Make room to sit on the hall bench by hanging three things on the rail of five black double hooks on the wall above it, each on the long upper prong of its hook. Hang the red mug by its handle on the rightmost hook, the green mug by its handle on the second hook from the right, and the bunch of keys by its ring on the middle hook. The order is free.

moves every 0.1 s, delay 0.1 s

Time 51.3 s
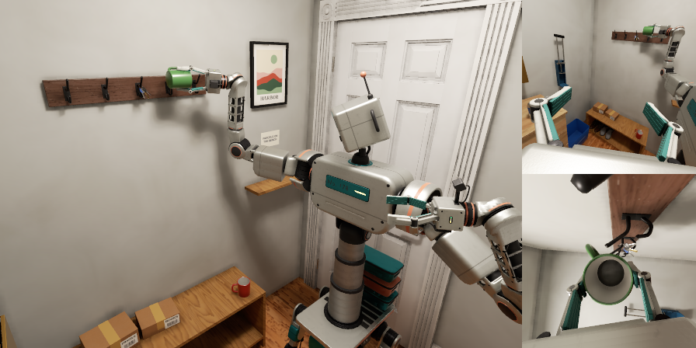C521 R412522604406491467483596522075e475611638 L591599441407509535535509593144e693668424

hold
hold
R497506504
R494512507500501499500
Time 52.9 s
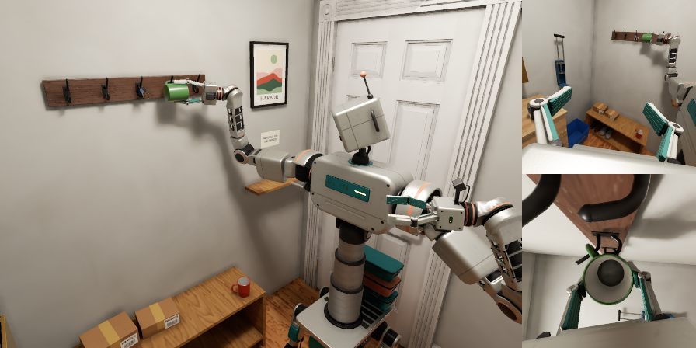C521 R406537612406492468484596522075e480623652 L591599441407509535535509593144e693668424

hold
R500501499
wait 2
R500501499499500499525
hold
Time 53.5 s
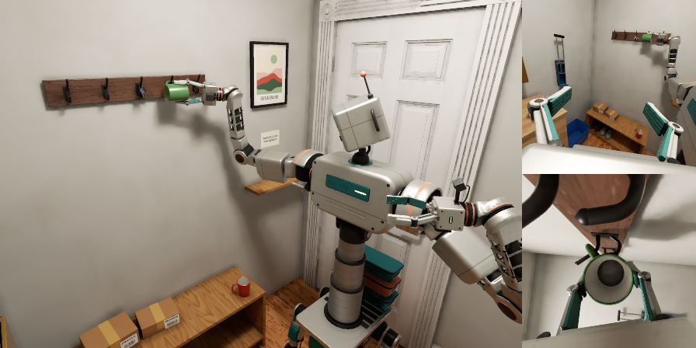C521 R406537612406491468484596522075e480624652 L591599441407509535535509593144e693668424

hold
hold
hold
hold
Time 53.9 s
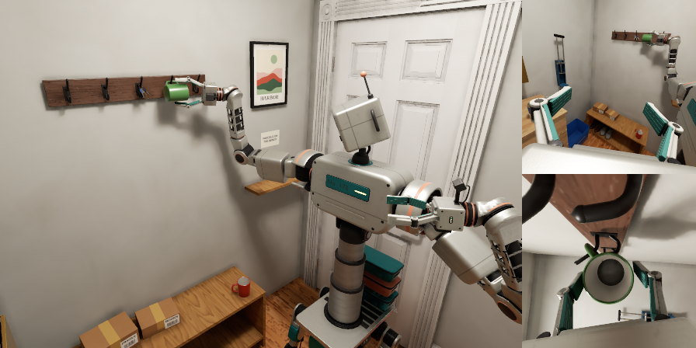C521 R406537612406492468484596522101e479624652 L591599441407509535535509593144e693668424

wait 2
R505501502
R513502505
R525503508
R536503510
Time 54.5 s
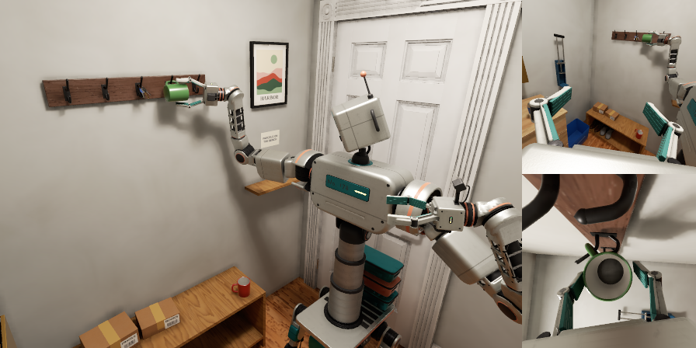C521 R408538613405492468484596521101e480624653 L591599441407509535535509593144e693668424

R543505506
R547508496
R543509489
R535508487
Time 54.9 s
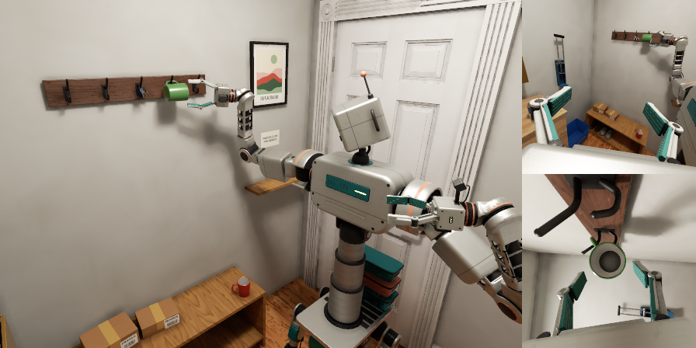C521 R422539614405491469484596521101e486624662 L592599441407509535535509593144e693668424

R523506489
hold
hold
hold
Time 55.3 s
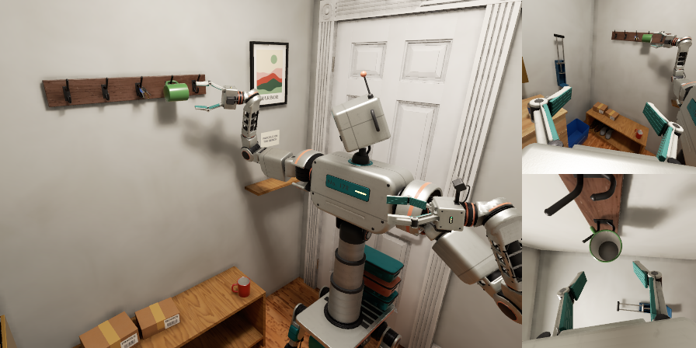C521 R430541610405492469484596521101e489624665 L591599441407509535535509593144e693668424

hold
R502508496503499497500
R503518492506499495500
R506532486510499491500
R508543481513499487503
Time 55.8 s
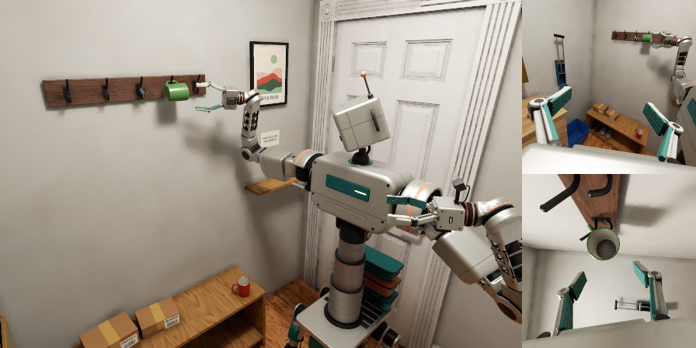C521 R430543609406495468487596524101e489624665 L591599441407509535535509593144e693668424

R509552479515498485503
R510557477516498483500
R510561478517498482500
R510562479517498482500
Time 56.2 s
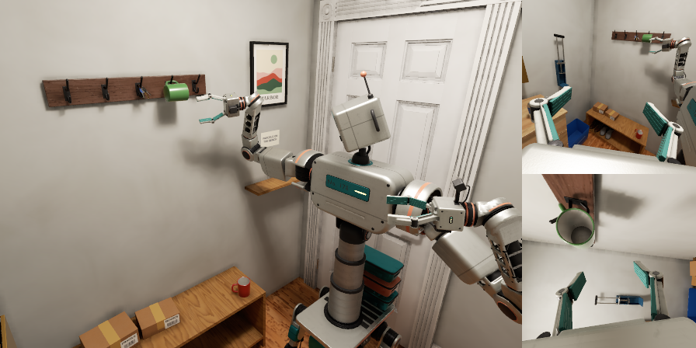C521 R433559603407514467501592538104e489623665 L591599441407509535535509593144e693668424

R510564480517497482500
R510566481517497482503
R510568483517496481500
R509570484517496481504
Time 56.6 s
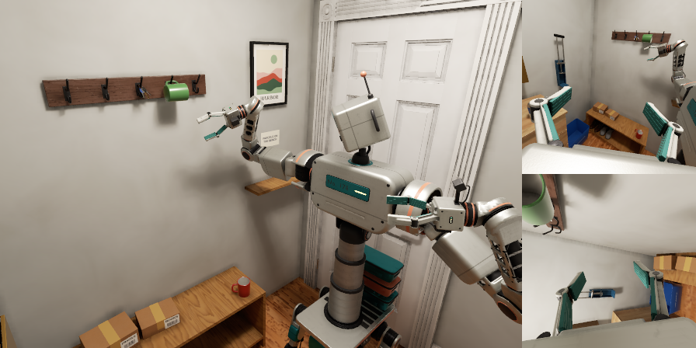C521 R437580595413538469517582555104e489623665 L591599441407509535535509593144e693668424

R509571486516496482500
R509571487516496482505
R509571490515496483500
R509571491514496483507
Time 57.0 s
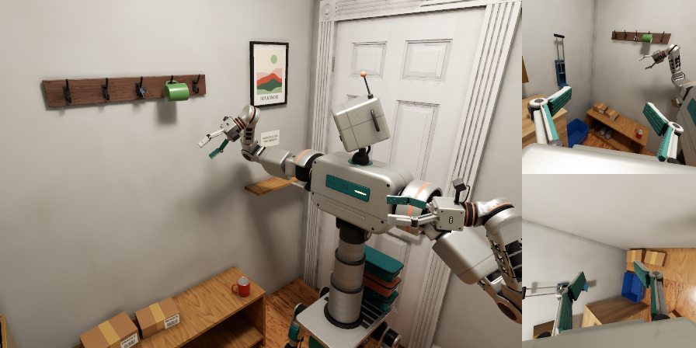C521 R440603590424560475529565570104e489624666 L591599441407509535535509593144e693668424

R509571493513496484500
R509571495513496485500
R509571497512496486500
R509571499512496486500
